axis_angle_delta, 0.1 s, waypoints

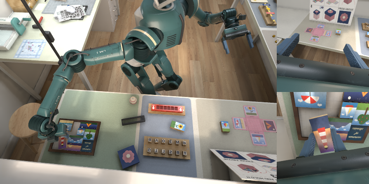R -70 -755 84, -1 0 -100, 69 73 0, 38. L 446 131 254, 68 -65 -34, -73 -64 -22, 110. Base. Camera 389 -701 907, -31 40 -86, 81 58 -2

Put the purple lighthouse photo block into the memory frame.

right position: -4.5 -2.2 -1.8; rotation: -0.03 0.00 -1.00 14.7; gripper: 3.0
left position: 0.0 0.0 0.0
base: 0.0 0.0 0.0
